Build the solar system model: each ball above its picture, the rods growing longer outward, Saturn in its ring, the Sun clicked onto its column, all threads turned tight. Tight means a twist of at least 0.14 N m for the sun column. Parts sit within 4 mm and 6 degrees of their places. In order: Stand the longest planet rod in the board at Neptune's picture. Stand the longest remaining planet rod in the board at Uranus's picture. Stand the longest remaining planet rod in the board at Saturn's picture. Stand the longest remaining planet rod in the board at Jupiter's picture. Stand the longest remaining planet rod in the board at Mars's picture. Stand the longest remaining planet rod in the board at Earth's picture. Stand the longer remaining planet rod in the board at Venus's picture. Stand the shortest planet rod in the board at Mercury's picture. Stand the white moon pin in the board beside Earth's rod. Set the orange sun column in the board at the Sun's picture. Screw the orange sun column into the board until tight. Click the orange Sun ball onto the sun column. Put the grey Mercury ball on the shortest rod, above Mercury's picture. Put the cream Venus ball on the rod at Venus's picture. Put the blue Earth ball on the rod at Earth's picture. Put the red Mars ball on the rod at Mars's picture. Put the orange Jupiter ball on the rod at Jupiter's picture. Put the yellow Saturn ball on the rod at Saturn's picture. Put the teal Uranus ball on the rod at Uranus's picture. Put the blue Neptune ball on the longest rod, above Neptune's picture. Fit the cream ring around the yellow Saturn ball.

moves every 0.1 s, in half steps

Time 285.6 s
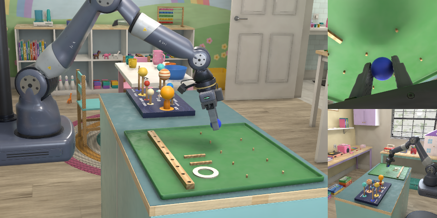C517 R545613575529596496514500599034e457513581

R462468580500484500500
R463476583500474500500
R462478588500468500500
R459480593502470501500
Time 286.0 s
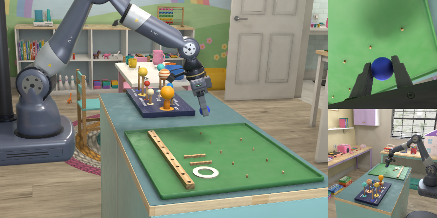C517 R537608594529596501494500600034e450507588

R456480598502474501500
R456482598500478500500
R455482599500478500500
R455484599502480501500
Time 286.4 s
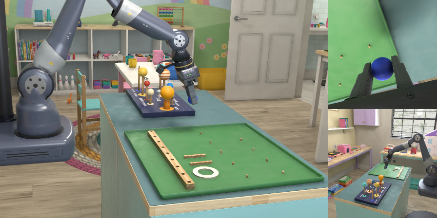C517 R528604616528596506477501597034e442503595

R453482601502480501500
R455482599502480501500
R455482599502478501500
R455482599500478500500
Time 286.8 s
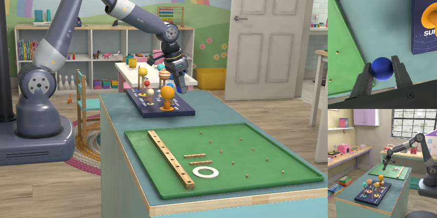C517 R518600638526596511462500593034e437501601

R456482598500480500500
R456484598502480501500
R454484597502480501500
R454482597502480501500
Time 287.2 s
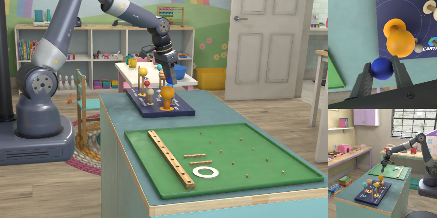C517 R509597660524596514449500586034e433501608

R455482599502478501500
R455482599501478498500
R454482597501480498500
R453482598502480501500
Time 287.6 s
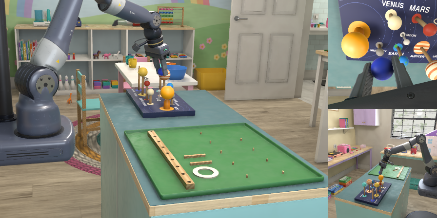C517 R499593682522596518436500577034e431503616

R455482599502480501500
R455482599500480500500
R454482597500478500500
R454482597502478501500
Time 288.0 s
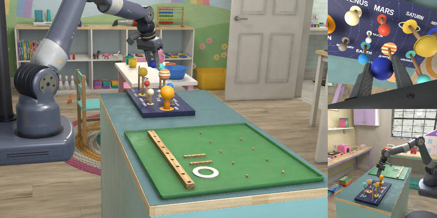C517 R490590704519596521425500566034e430507626

R454482597502478501500
R455484595502474501500
R457486591501470498500
R460490584501474498500
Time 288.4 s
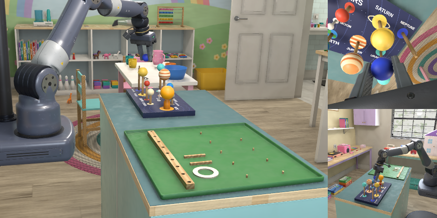C517 R481587725514596524413500549034e430515637

R460496579502480501500
R463506576502488501500
R468516567
R478522545
